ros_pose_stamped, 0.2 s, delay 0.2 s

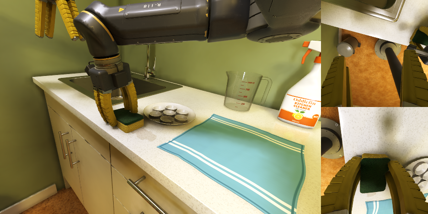R 459 61 929, 20 -6 -98, 95 -24 21, 53. L 448 280 1131, 0 0 -100, 13 -99 0, 110. Camera 133 -231 1141, 83 41 -38, 47 -88 7
right_pose: {position: {x: 0.4589, y: 0.0605, z: 0.9287}, orientation: {x: 0.784, y: 0.612, z: 0.062, w: 0.084}}
right_gripper: {position: 0.0532}
left_pose: {position: {x: 0.4476, y: 0.2797, z: 1.1307}, orientation: {x: -0.998, y: -0.064, z: 0.000, w: 0.001}}
left_gripper: {position: 0.1101}

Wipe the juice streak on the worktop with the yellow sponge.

right_pose: {position: {x: 0.4731, y: 0.1165, z: 0.9279}, orientation: {x: 0.783, y: 0.613, z: 0.064, w: 0.082}}
right_gripper: {position: 0.0518}
left_pose: {position: {x: 0.4477, y: 0.2797, z: 1.1306}, orientation: {x: -0.998, y: -0.063, z: 0.000, w: 0.000}}
